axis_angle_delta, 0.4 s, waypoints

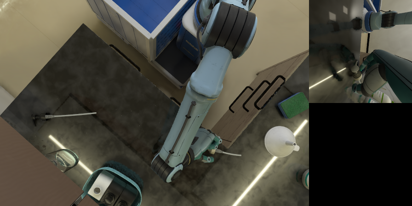R 574 -460 29, 73 17 -66, -41 88 -24, 34, tips 18 20 148, 18 92 149, 7 52 88, -12 48 79, -25 46 71. Camera 344 -517 1161, -3 4 -100, 75 66 0

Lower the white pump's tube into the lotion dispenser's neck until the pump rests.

position: 0.0 0.0 -0.5; rotation: -0.63 0.77 0.01 0.5; gripper: 2.4; thumb: 0.0 0.8 0.0; index: 0.0 -0.7 0.0; middle: 0.0 0.0 0.0; ring: 0.0 0.0 0.1; little: 0.1 0.0 0.0
